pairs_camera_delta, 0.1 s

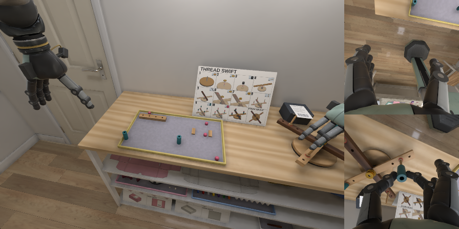R 565 89 568, -4 78 63, -97 12 -21, 16, tips 0 -18 144, 23 78 145, 0 16 146, -23 78 145. L -316 -36 449, 0 77 64, 99 7 -9, 126, tips 0 76 145, 23 -74 147, 0 -74 147, -23 -74 147. Base. Camera 613, 0 -77 -64

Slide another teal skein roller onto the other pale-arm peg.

R: position x=+0 y=+0 z=+1 rotation rx=+0.2 ry=+0.0 rz=+0.0 grip=-15 thumb thumb_x=+0 thumb_y=+13 thumb_z=-5 index index_x=+0 index_y=+0 index_z=+0 middle middle_x=+0 middle_y=-20 middle_z=-9 ring ring_x=+0 ring_y=+0 ring_z=+0 | L: position x=+0 y=+0 z=+0 | base forward=+0 left=+0 turn_left=+0.0
